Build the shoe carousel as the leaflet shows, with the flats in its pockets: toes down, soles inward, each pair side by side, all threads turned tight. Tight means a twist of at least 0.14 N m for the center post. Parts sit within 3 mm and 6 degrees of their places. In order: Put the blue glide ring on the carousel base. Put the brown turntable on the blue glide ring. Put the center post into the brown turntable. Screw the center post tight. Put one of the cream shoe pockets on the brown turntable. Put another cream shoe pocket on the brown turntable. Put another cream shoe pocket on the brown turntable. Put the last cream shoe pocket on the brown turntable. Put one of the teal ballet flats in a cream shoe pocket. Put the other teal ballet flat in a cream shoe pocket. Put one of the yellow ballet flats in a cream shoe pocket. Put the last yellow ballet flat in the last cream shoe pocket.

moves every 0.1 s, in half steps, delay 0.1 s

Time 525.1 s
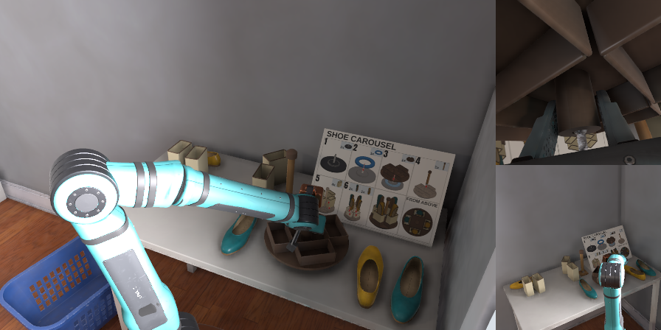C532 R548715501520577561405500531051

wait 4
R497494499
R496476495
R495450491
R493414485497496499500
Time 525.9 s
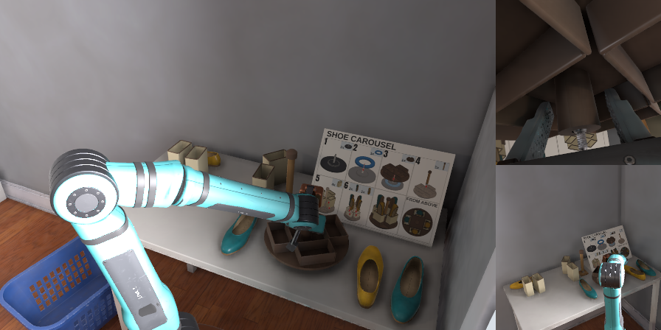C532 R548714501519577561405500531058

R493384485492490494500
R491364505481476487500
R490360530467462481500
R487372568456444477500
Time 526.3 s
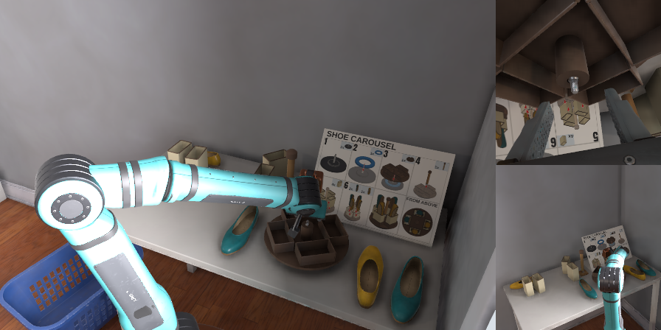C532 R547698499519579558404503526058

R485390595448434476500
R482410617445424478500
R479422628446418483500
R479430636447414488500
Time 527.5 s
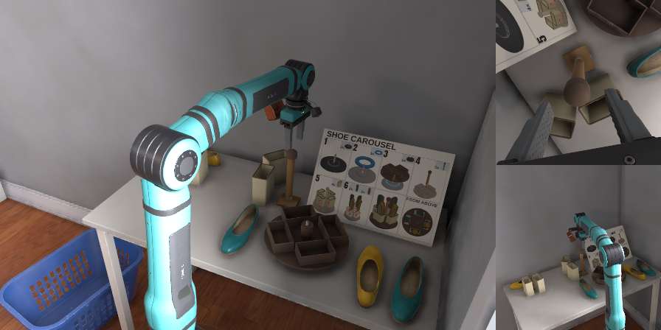C532 R539666551501600502441502420058

hold
hold
hold
hold
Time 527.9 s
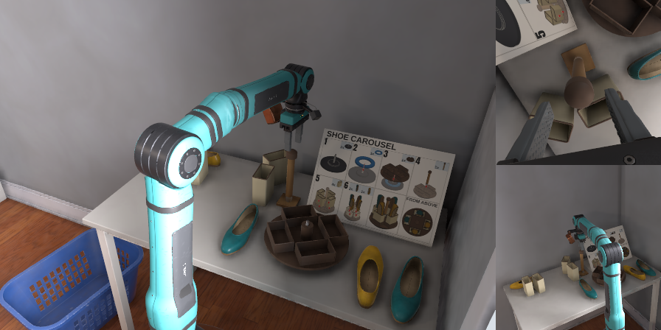C532 R538670553500600500442500418058

R497498500
hold
hold
R496498501
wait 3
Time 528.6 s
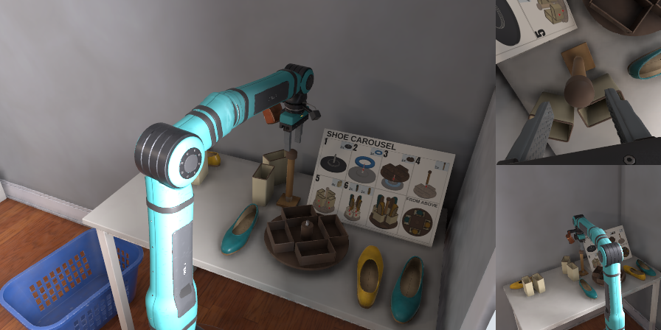C532 R538670553500600500442500418058

R498498497
hold
R498500497502500499504
R497514500
R497534500
R496556501
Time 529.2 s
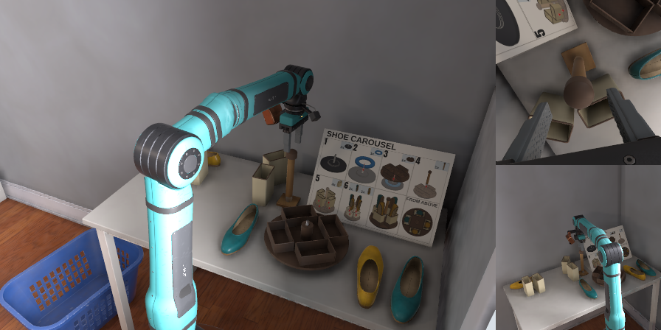C532 R538671553500600500442500418062

R494568499
R494564499500498500500
R496550498
R497528500
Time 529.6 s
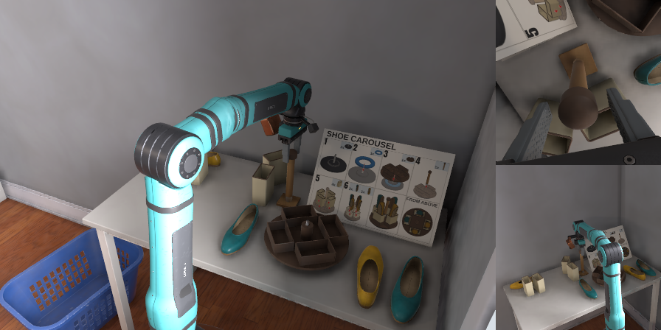C532 R537682553500600500443500418062

hold
hold
hold
R498498497500500500463
hold
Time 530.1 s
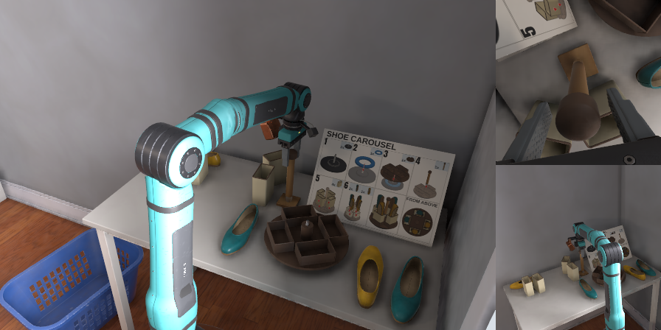C532 R537685553500600500443500418062

hold
hold
hold
hold
R499474498
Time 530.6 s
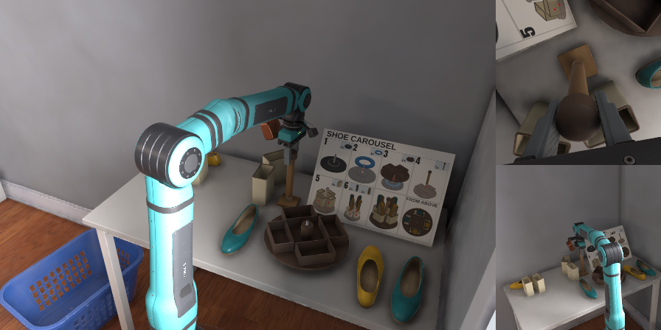C532 R537685553500600500443500418037

R498448497
R499414488500492500500
R501396473500482500500
R506392438500468500500
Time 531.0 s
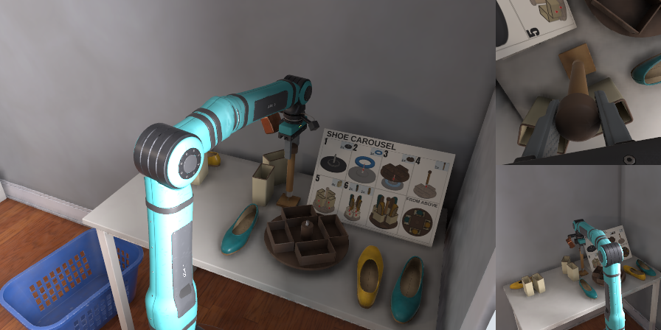C532 R538676552500600500445500417037

R510398401500454500500
R516414371500442500500
R518426355500434500500
R523442348499430498500
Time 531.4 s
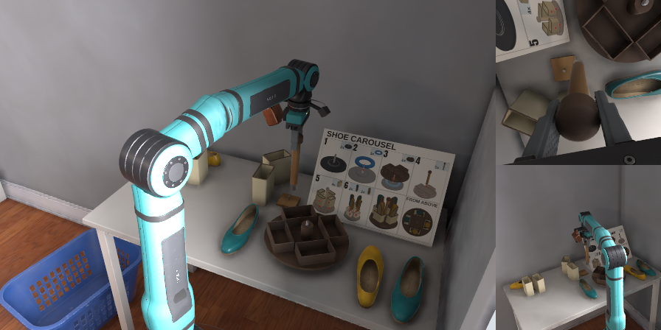C532 R540661537499600501469501405037

R525452344499430498500
R524466344500434498500
R524478350498442498500
R520498373498454500500
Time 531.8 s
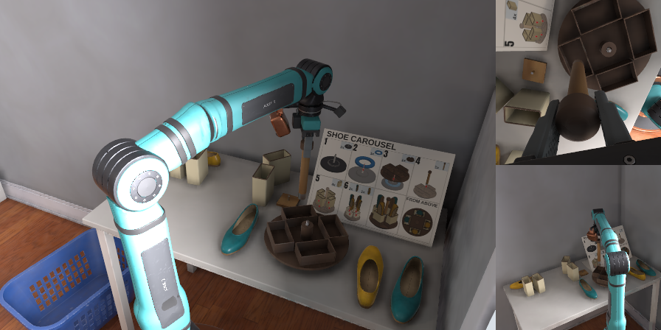C532 R544653512499600502507502400037

R515518403498466500500
R508536443498480500500
R502542472
R499532489
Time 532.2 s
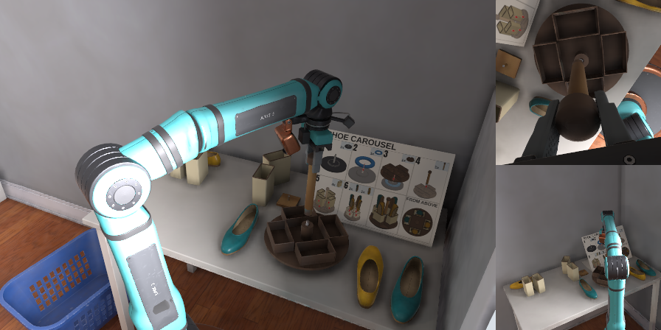C532 R546656497499600501526501403037

hold
hold
R499498498
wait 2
R499498498
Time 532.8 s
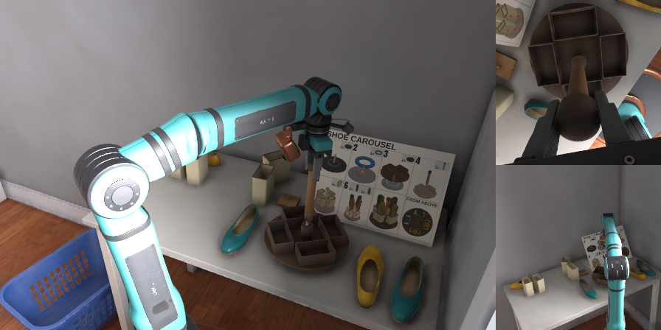C532 R546660496499600500526501404037

R497502497501500498500
R496506499
R496510499
R496510499
R499510498
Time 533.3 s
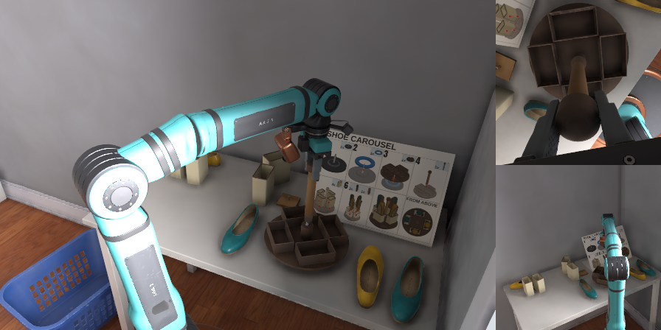C532 R546661496500600500526500404037

R499510498
R499510498
R498508499
hold
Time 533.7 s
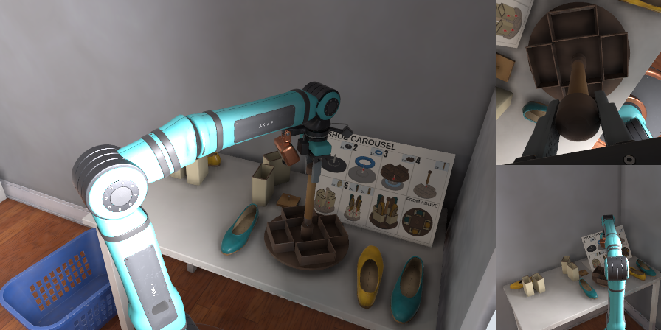C532 R546663496500600501526501404037

R499496498
hold
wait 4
R499496498500544500500
R499496498500590500500
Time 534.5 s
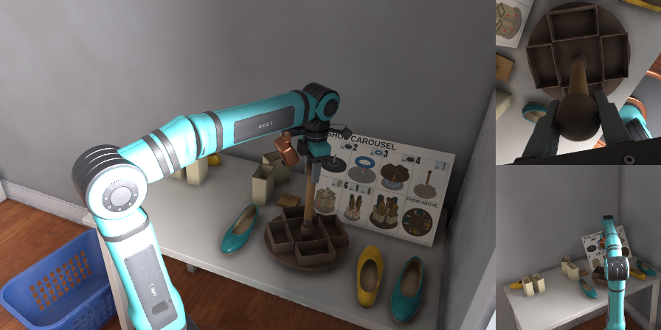C532 R546664496500600500526500404037

R498496498500628500500
R498496498500640500500
R500496496500644500500
R499496496500644500500
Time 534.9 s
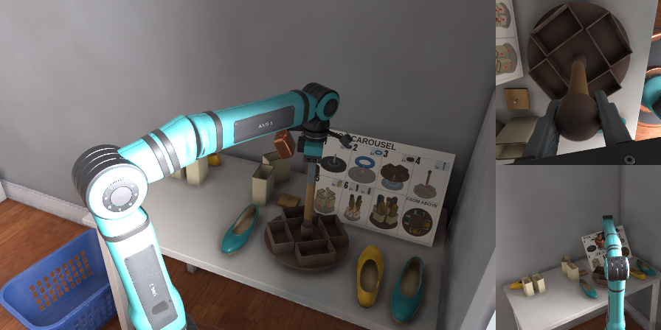C532 R546664496500600500469500405037

R498496497500644500500
R498496494500644500500
R496496495500644500500
R496496494502644501500
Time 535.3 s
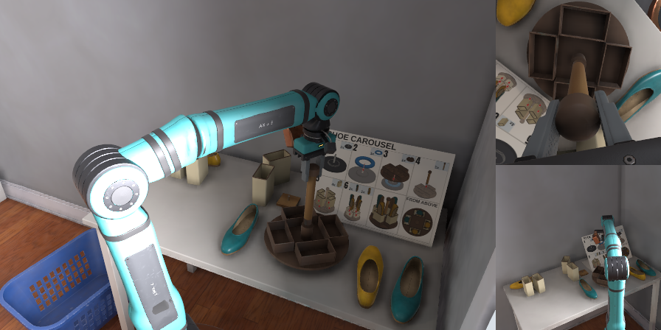C532 R546664496500600500410500457037

R496496493502644500500
R496496494502644500500
R495496493500644500500
R493496494500644500500
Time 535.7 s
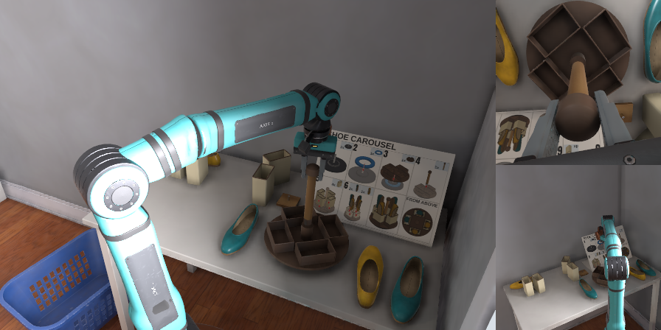C532 R547664497500600500407500537037

R494496494500644500500
R494496494500644500500
R493496496500644500500
R493496495500644500500
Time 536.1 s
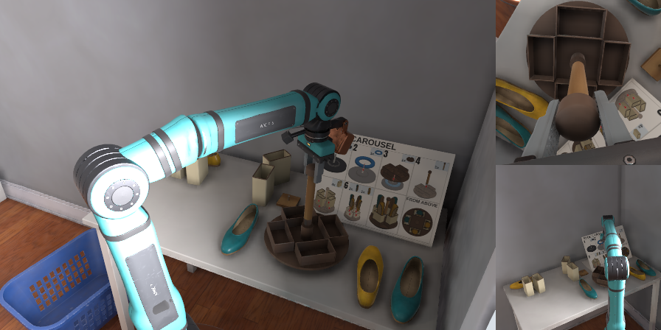C532 R547664496501600500463500593037

R492496497500644500500
R492496496502644500500
R491496498502644500500
R493496499502644499500
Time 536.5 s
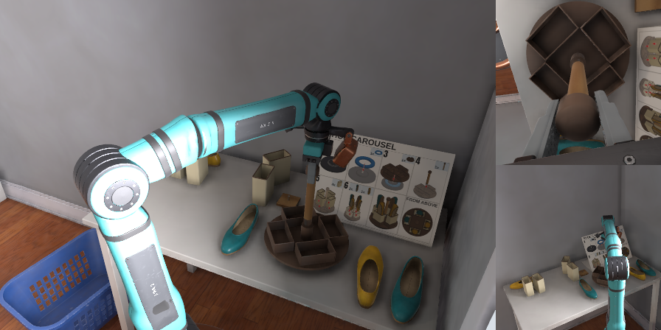C532 R547664496501600500542500591037

R493496498502644499500
R493496499503644500500
R494496499503642499500
R494496500503642499500
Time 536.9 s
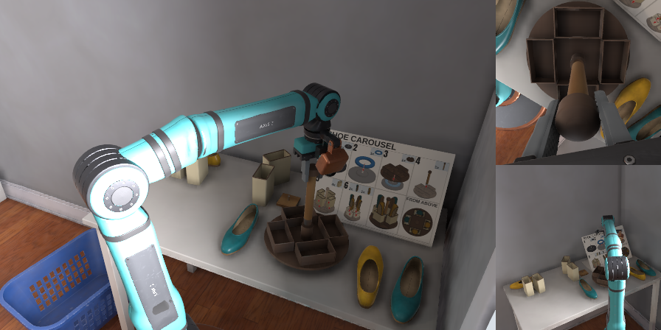C532 R547664496500600500595500531037

R496496500502644500500
R496496500502636500500
R496496501500598500500
R497496499500554500500
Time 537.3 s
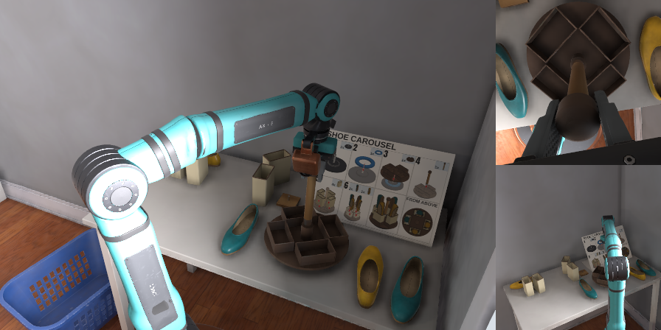C532 R546664496500600500588500453037

R497496500
hold
hold
hold
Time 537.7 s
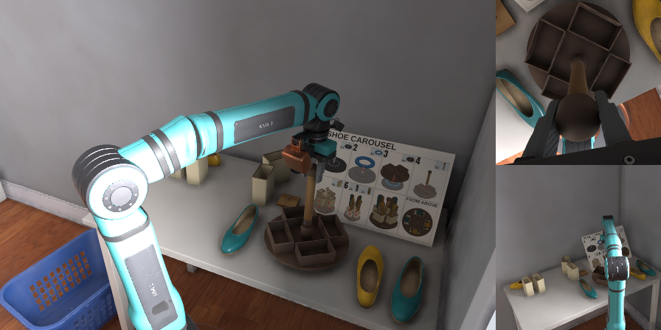C532 R546664496500600500575500433037

R497498500500454500511
R497498500500408500500
R497498500500368500500
R499498498500356500500
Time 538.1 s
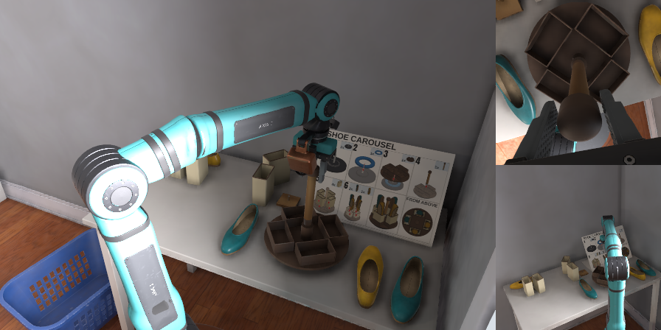C532 R546664496500600500591500458048

R499498498500354500500
R498498498500354500500
R498498498500354498500
R497498497501354498500
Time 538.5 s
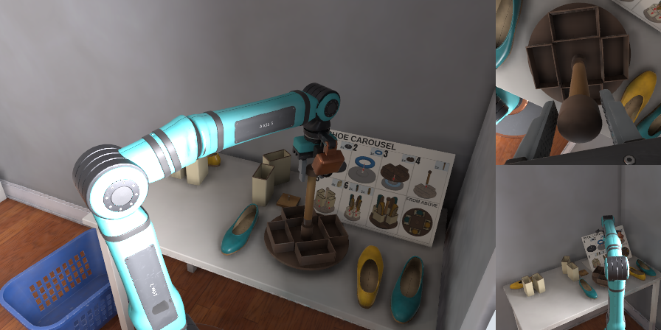C532 R546664496500600500592500539048

R497498496501354498500
R498498499500356500500
R499498498500356500500
R499498498500354500500
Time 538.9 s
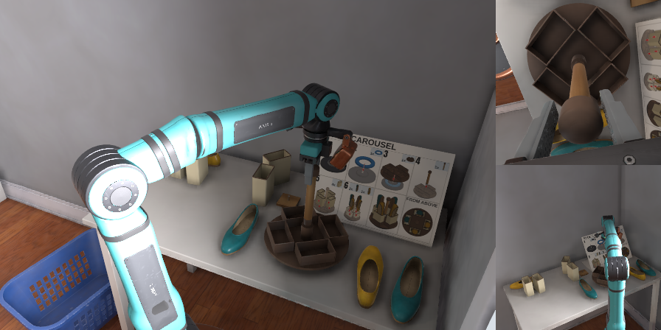C532 R546664496500600500534500594048

R498496499500354498500
R498496498500354498500
R498496498500354500500
R499498497500354500500
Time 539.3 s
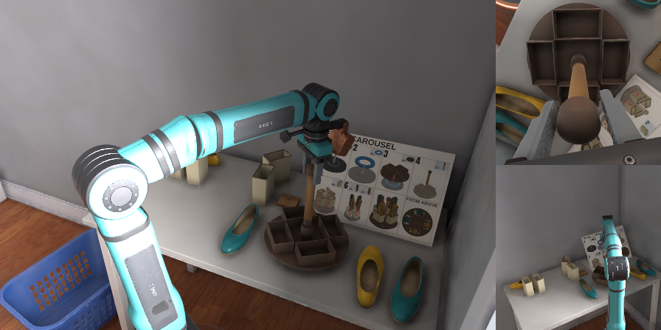C532 R546664496501600500453500588048

R498498499500354500500
R499498499500356500500
R497498499500356500500
R499498498500354500500
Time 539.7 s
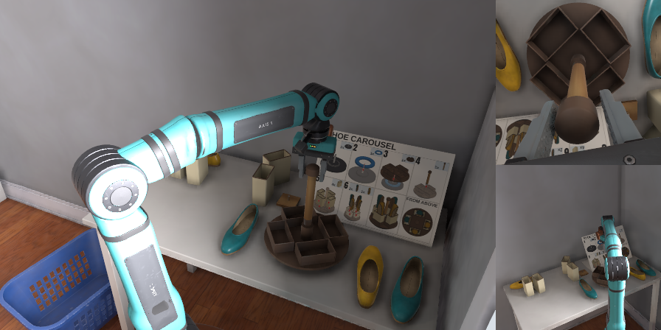C532 R546664496501600500403501524048

R498498498500354500500
R498498498500354500500
R499498498500354500500
R499498497500354500500
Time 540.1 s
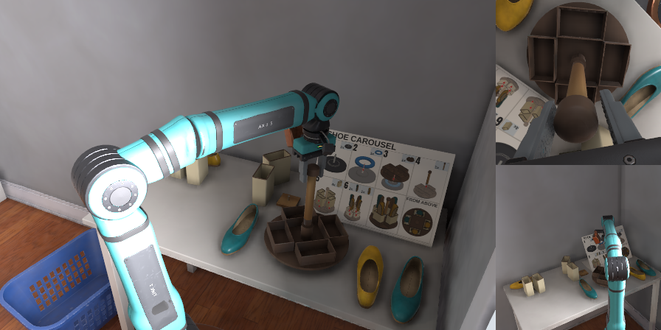C532 R546664496501600500417501445048

R498498499499354502500
R499498498497354500500
R497498499497354499500
R498498499500362500500
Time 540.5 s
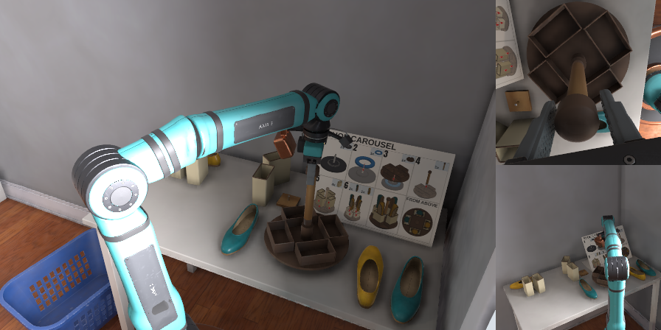C532 R546664496500600500486500401048

R498498498500402500500
R498498498500446500500
hold
hold
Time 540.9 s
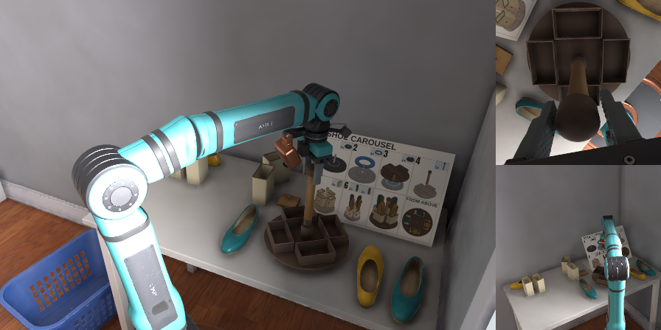C532 R546664496500600500538500408048

hold
hold
R498498499500500500476
hold
hold
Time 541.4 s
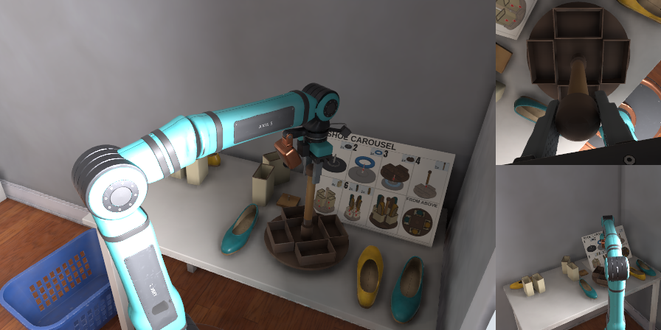C532 R546664496500600500539500408037

hold
R499498497500526500500
R499498497500570500500
R499498497500612500500
R499498498500636500500
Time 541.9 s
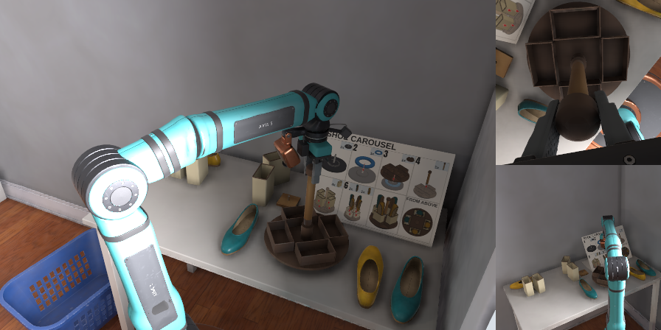C532 R546664496500600500527500404037

R498498498500644500500
R500498496502646500500
R499498496502646499500
R498498497502646499500
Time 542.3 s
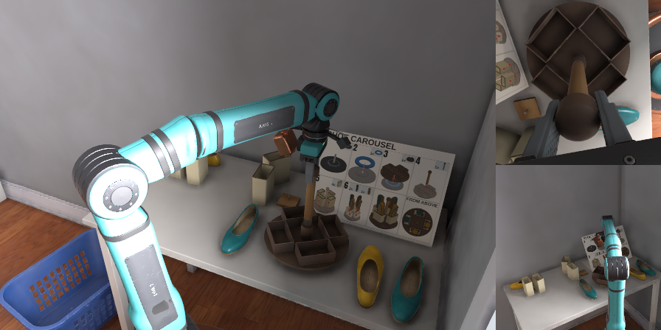C532 R546664496500600500451500413037

R499498496501646499500
R498498493501646498500
R496498494501646498500
R497498493500646498500
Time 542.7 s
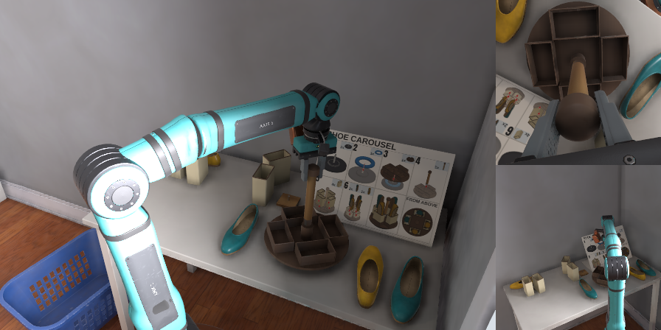C532 R546664497500600500403500478037

R496498494500648498500
R495498493500648500500
R495498493502648499500
R494498495502646499500
